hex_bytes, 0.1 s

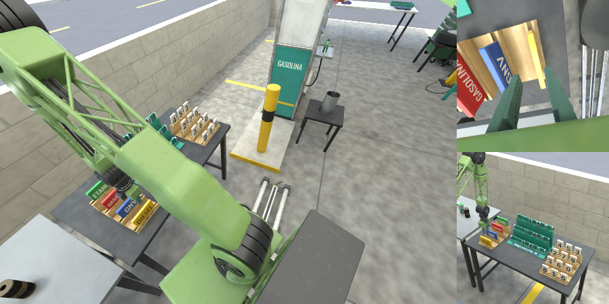R -439 810 401, 0 100 0, 91 0 -42, 34. Base. Camera 966, 0 75 66, 100 0 0

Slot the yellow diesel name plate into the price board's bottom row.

7D481B8D8800800800ABE800800800
